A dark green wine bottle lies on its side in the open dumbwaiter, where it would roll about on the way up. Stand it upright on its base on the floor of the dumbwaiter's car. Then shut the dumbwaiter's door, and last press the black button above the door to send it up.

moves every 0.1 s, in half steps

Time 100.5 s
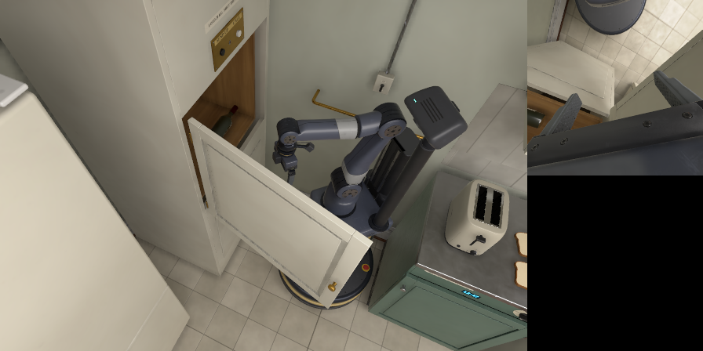C555 R522772440500600500534500406110e606710450

hold
R490502509500498500500
R476506524502494499500
R460512540502490499500
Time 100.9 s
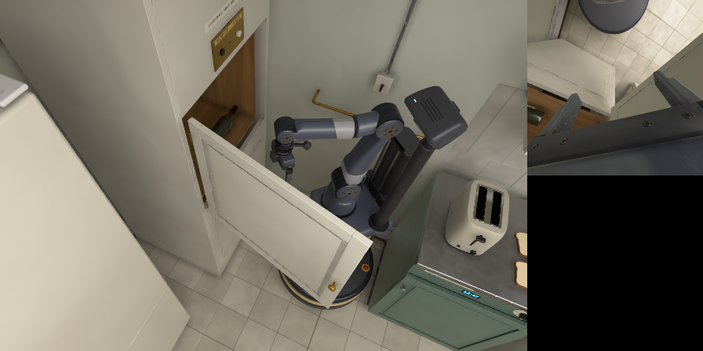C555 R519773443500600501537501407110e604710449

R447516552502488499500
R440518563504486499500
R433522574504484501500
R429524581504484501500
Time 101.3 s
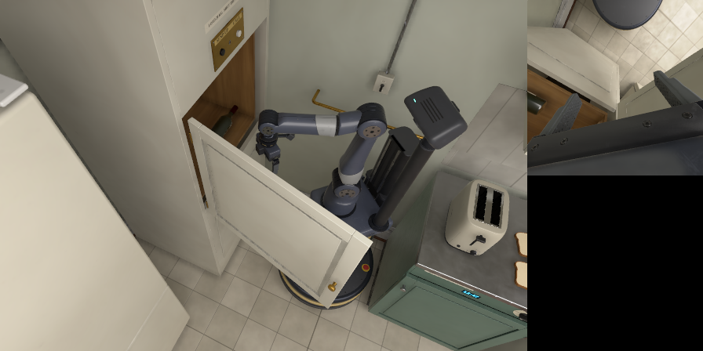C555 R505777457501600503547502412110e591709448

R431524581504484501500
R434526582503482501500
R437528585503482501500
R438528587503482503500
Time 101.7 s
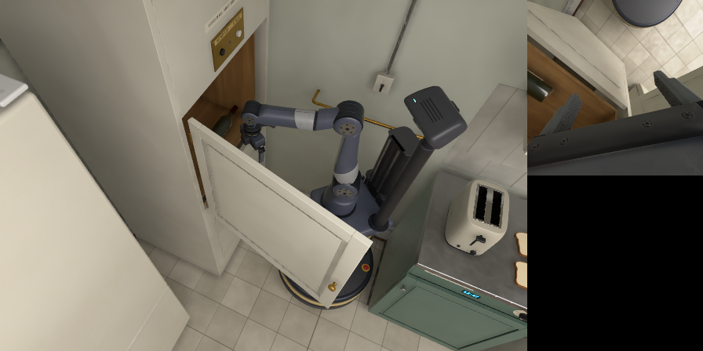C555 R492783473500600504557503418110e574710452

R439528585503482503500
R441530586503482503500
R442532588504482505500
R445532589504482505500
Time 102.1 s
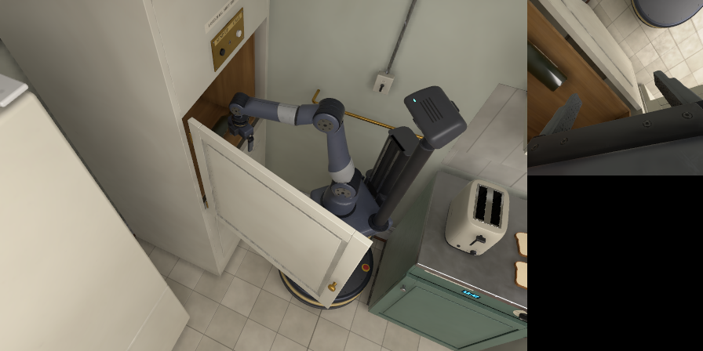C555 R477791494497600506569506428110e559715459

R446534589504482505500
R446534589504482505500
R447536590504482505500
R451538589504482505500
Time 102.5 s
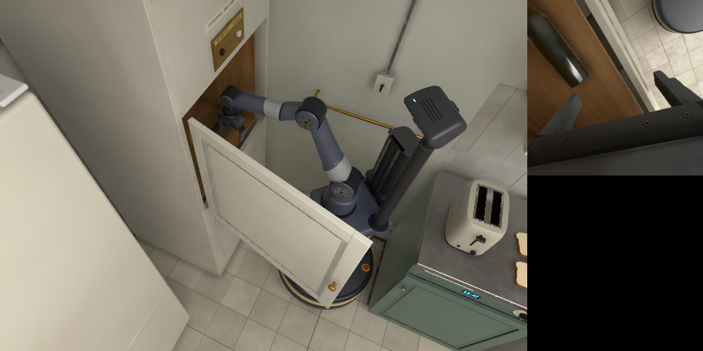C555 R467798511494600507577509437110e545723470

R453538589504482507500
R455538588505480509500
R457540589505480509500
R462540586504482507500
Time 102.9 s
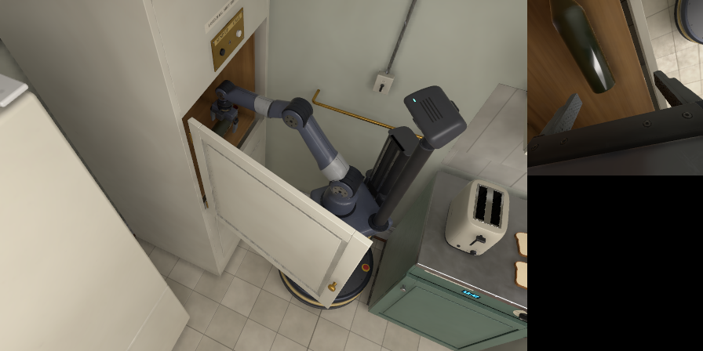C555 R455808533487599508586515451110e535735482

R467538574502484508500
R473532561502486508500
R480524550504488507500
R488514529504492505500
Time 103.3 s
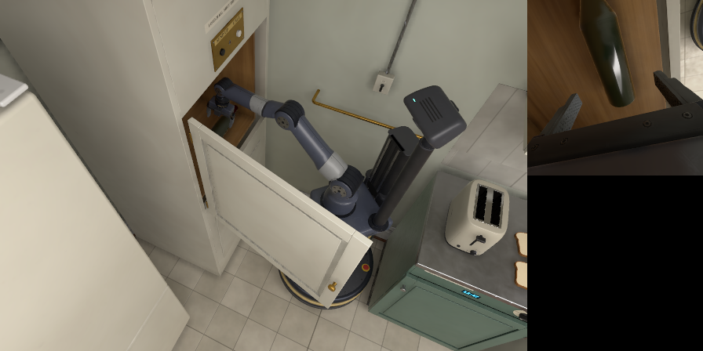C555 R450814545482598508589519459110e529747491

R497504511
hold
R501498497
hold
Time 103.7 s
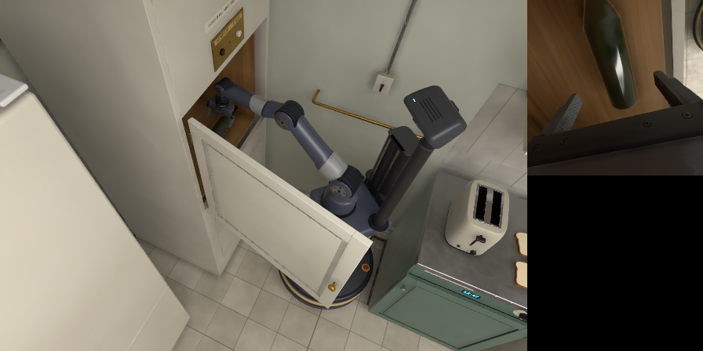C555 R449815547481598508589521460110e529748492

hold
hold
R503496497
hold
hold
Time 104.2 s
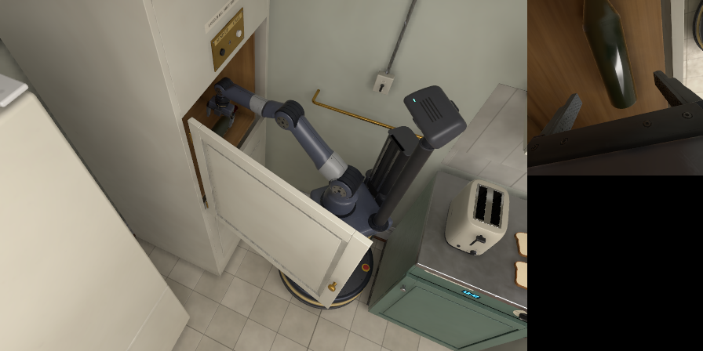C555 R449815546481598508589521460110e529748492

R503500501500500500489
R504512511
R505528523500502500500
R503546530
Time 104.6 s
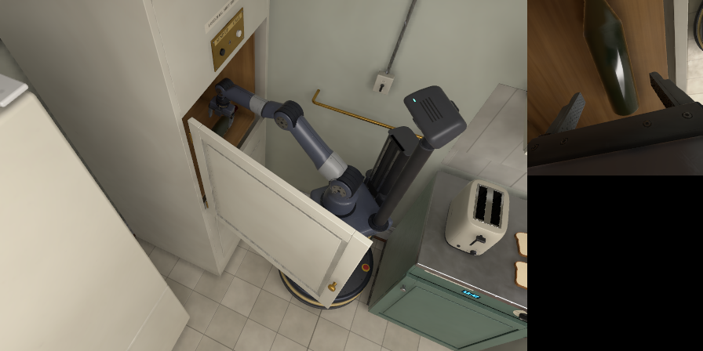C555 R450819550481598508589521460099e528750493

R501556529
R497568522
R490572514
R490566507
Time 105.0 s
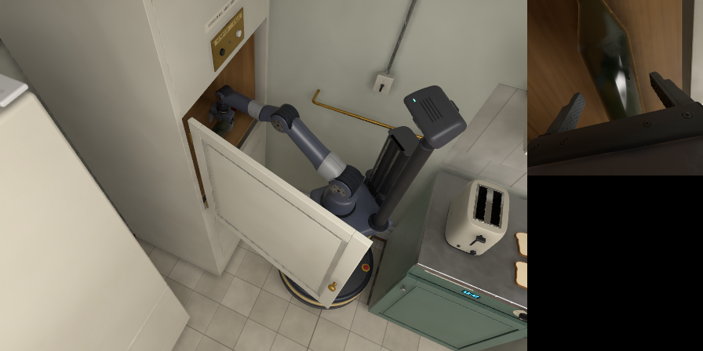C555 R448835554482598508589520459099e525759498

R490552503
R492538502
R496528501
R500514500
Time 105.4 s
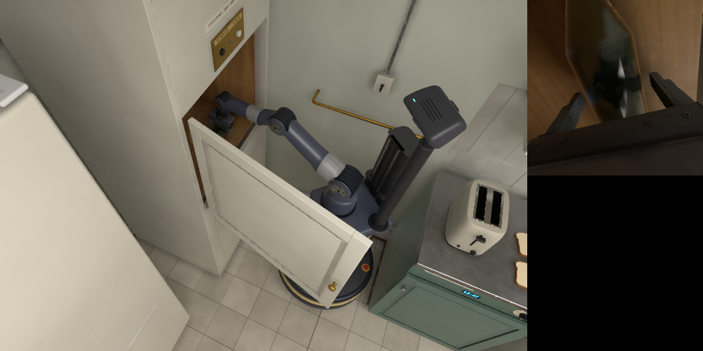C555 R447843555481598508589520460099e523765499

hold
hold
R502496499500502500460
R502498499500502500460
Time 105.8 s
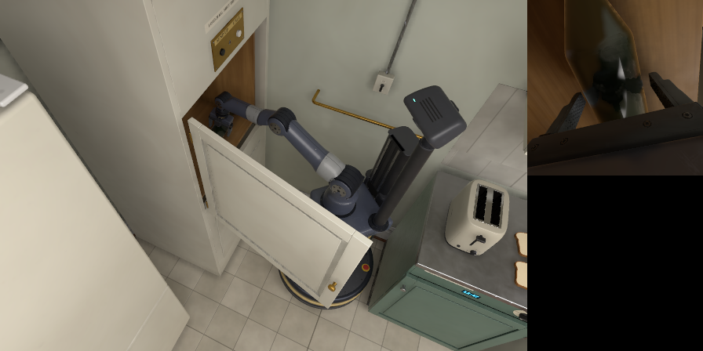C555 R447843555481598509589520459093e523765499

R501498497500500500460
R501498497500500500460
R502498499501500502460
R500498500501500502490
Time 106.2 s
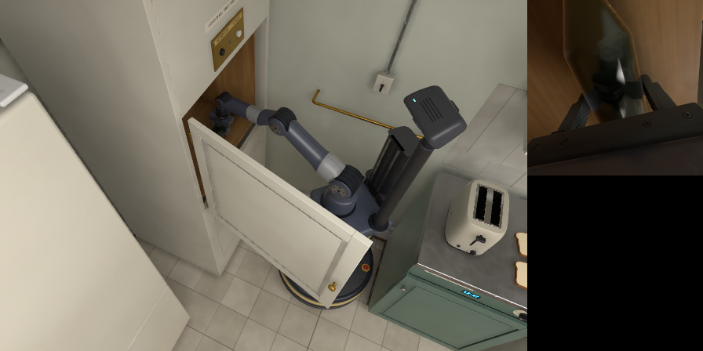C555 R447843555481598509589521459073e523765499

R500498500500500500490
R500498500500500500490
hold
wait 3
R499480498502500499500
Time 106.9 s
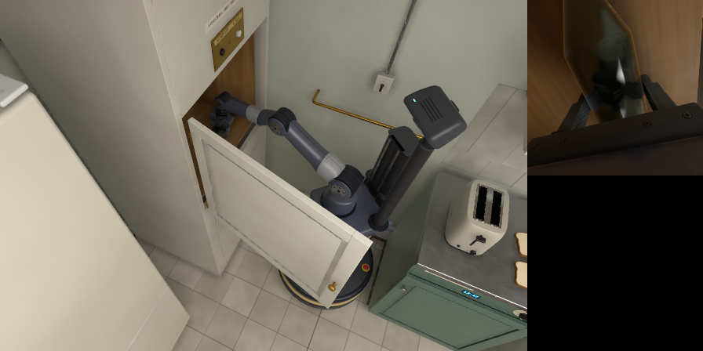C555 R447843555482598508589520459073e523765499

R496462495506500498500
R488446487516498497500
R482444483523498493500
R484444482530498488500
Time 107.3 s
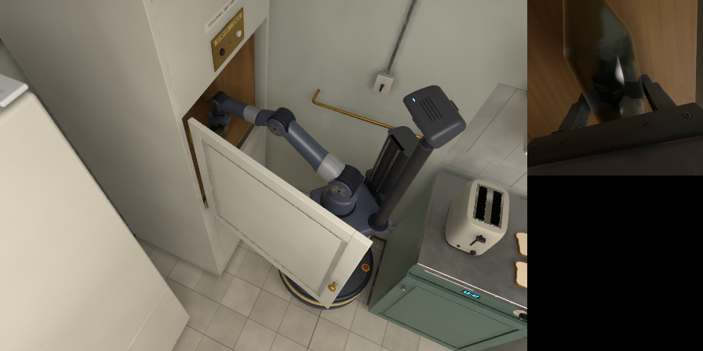C555 R444836553486597519590520462073e521762494

R489446491532498488500
R493452498534498487500
R497458503534498487500
R500460506534498487500
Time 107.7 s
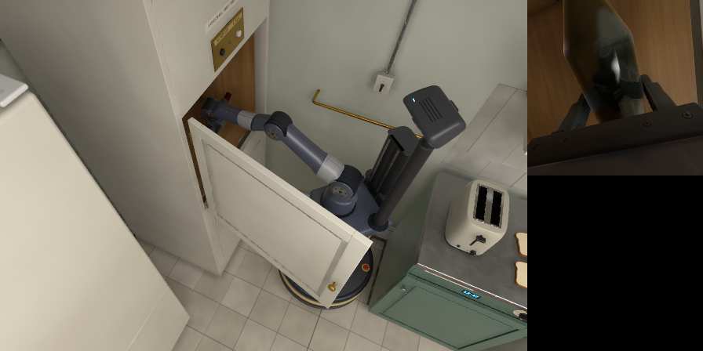C555 R442828553495590543593520468073e518759487

R503460510536498487500
R504464511536498487500
R504466511534496487500
R507466515534498487500
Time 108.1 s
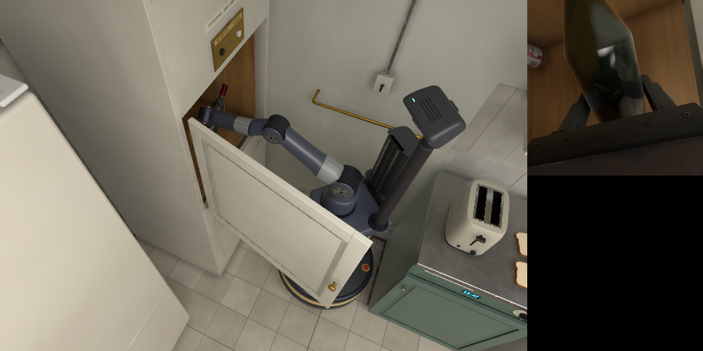C555 R442822556503576565595518476073e516759482

R507466515534498487500
R507468515536498487500
R506468513536498487500
R508470512536498487500
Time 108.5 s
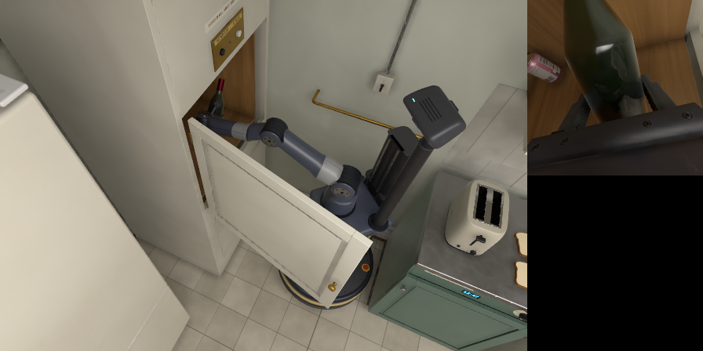C555 R443816559508556583597514481073e514760479

R509472514536498487500
R508476512535498485500
R507478510535496485500
R509484510536496487500
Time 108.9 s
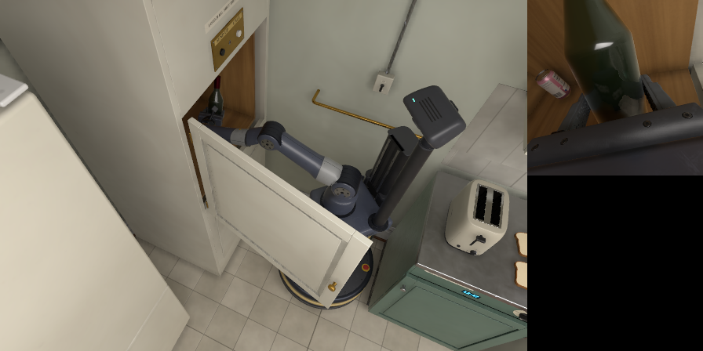C555 R444813562511531594599508486073e512764478

R509490510534498487500
R509498508532498488500
R510504505526496490500
R511506503520496491500
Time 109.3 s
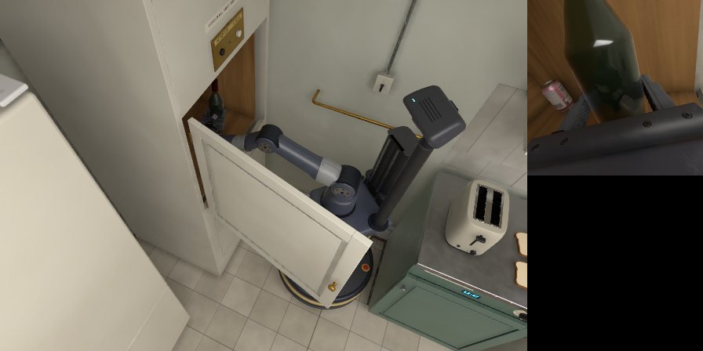C555 R445814564510508599599502490073e510769479

R509506501517498495500
R504500499510500497500
hold
hold
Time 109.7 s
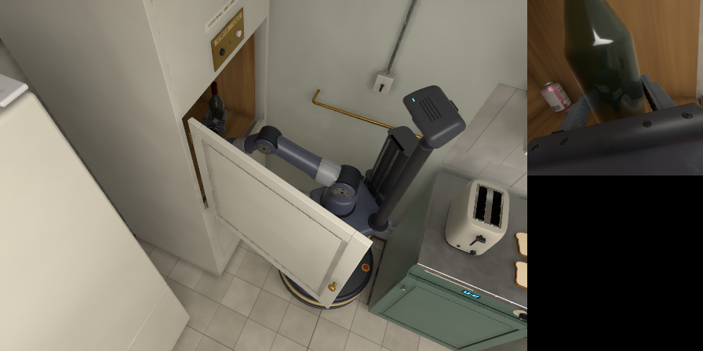C555 R446815565509501600600500491073e509771479

hold
R504494499
R504498499
R504502499
R502504499
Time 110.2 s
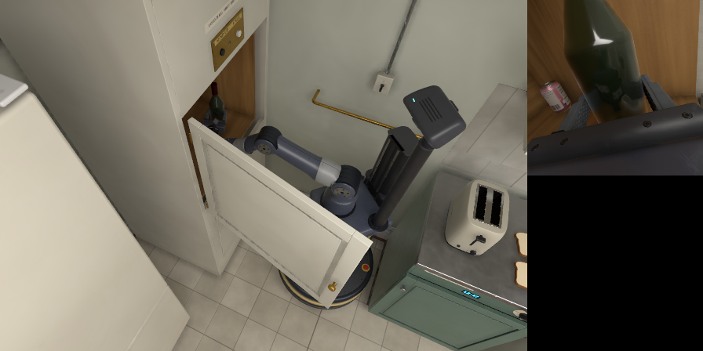C555 R446816565509501600600500491073e509772479

R502504499
R504504499
R504502499
R504504499
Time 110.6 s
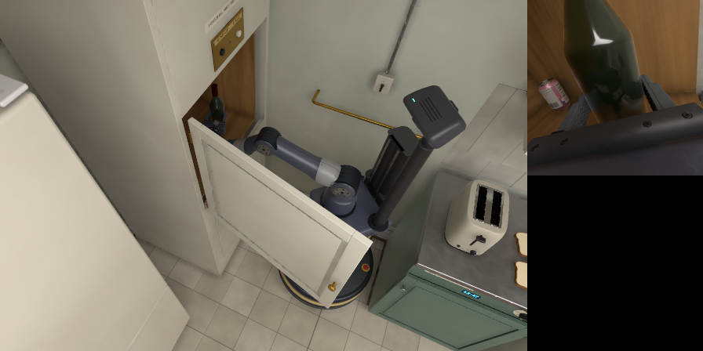C555 R446819565509501600600500491073e508774479

R501504497
R502508499
R502494499
R504494499
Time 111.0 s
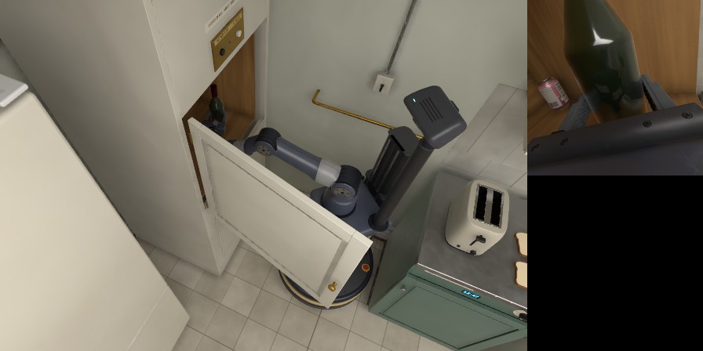C555 R446819565509501600600499491073e508774479

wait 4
R504494499500500500500
hold
hold
hold
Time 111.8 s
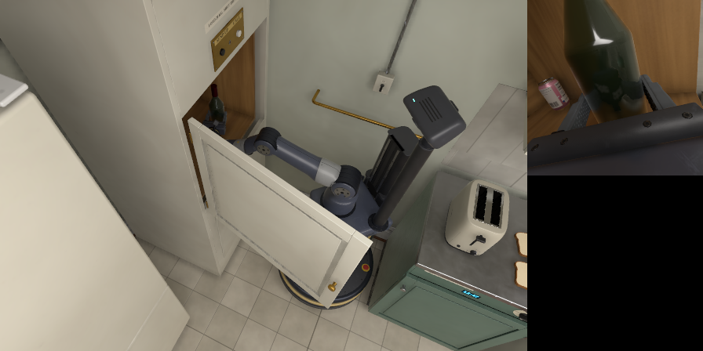C555 R446819565509501600600499491073e508774479

hold
R504496499500500500537
hold
hold
hold
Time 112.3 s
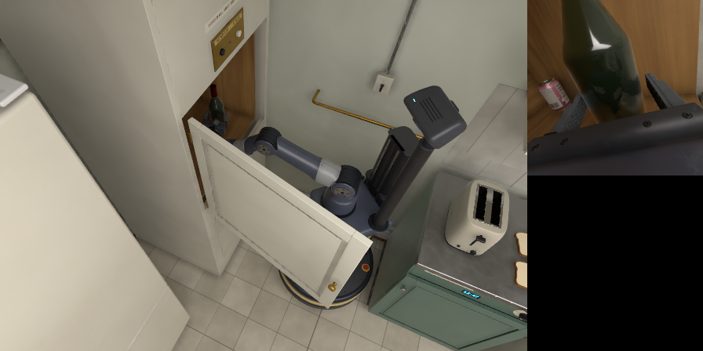C555 R446818565509501600600500491087e509773479

R501502497
hold
hold
hold
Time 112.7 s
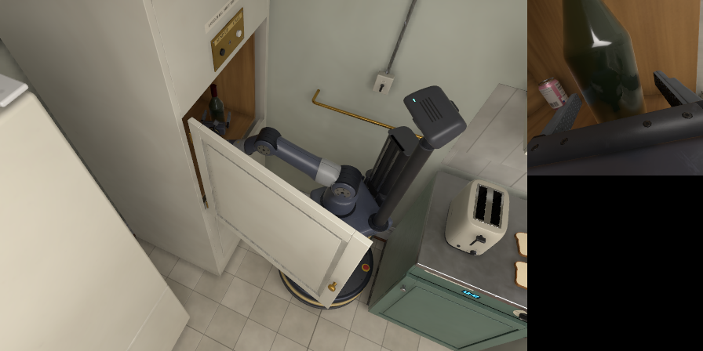C555 R446819565509501600600499491110e508774479

R501498489501500502500
R499498471503500501500
R496496449501500502500
R496490434499500503500
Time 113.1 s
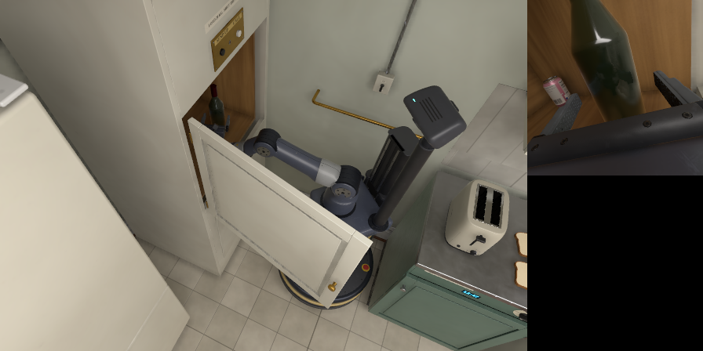C555 R445818557509501600600501491110e508772476

R496472428492500507500
R498448429483498512500
R505426437478498517500
R517414448475500521500
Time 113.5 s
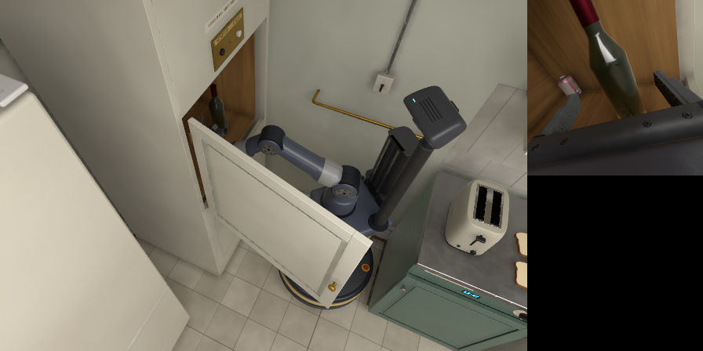C555 R445807543507514599599509492110e511758467

R528412464473500521500
R539408479473500521500
R550414492475500521500
R557414501476500522500
